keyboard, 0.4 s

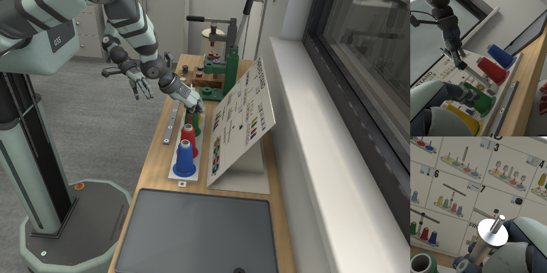R -12 511 788, 7 88 46, 93 12 -36, 17, tips 25 30 101, 19 57 104, 5 62 105, -8 35 50. L -200 593 966, 34 87 -36, -61 50 62, 81, tips 13 11 103, 20 -89 104, 5 -89 105, -8 -34 56. Base. Camera 1430, 4 62 78, 100 -7 0

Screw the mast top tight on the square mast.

R> z26 thumb -3 -2 0 index 1 0 1 middle 0 -1 1 ring 0 -1 2
